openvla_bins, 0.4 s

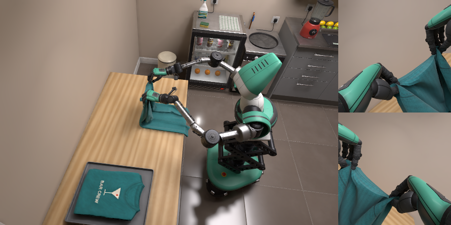R -133 -222 1644, -60 61 52, -79 -35 -51, 0, tips 12 39 124, 22 51 126, 3 53 126, -12 47 122, -28 49 109. L -155 -90 1534, -54 34 77, 75 61 26, 0, tips 14 -39 125, 21 -52 126, 3 -54 126, -12 -48 122, -28 -50 110. Base. Camera 1364, 5 -66 -75

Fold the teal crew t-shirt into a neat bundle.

147 135 133 127 119 136 0 128 128 128 128 128 128 128 128 128 128 128 128 128 128 128 147 135 133 132 120 135 0 128 128 128 128 128 128 128 128 128 128 128 128 128 128 128 128 128 128
